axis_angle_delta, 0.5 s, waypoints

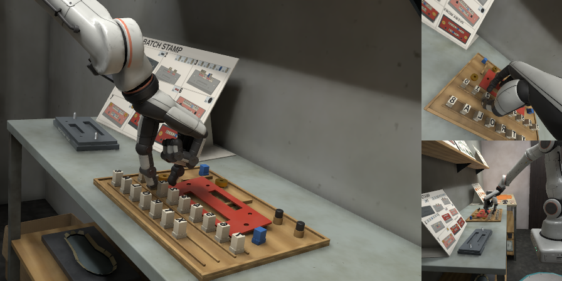R 491 -284 48, 1 0 -100, 100 1 1, 9, tips 29 43 177, 30 90 178, 7 58 91, -14 54 83, -30 53 78. Base. Camera 15 -1037 388, 58 76 -27, 81 -58 12

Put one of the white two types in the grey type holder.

position: 0.1 -0.1 -0.5; rotation: -0.87 -0.37 -0.33 0.2; gripper: 0.2; thumb: 0.0 0.6 0.0; index: 0.0 -0.7 0.0; middle: 0.0 0.0 0.0; ring: 0.0 0.0 0.0; little: 0.1 0.0 0.1
base: 0.0 0.0 0.0
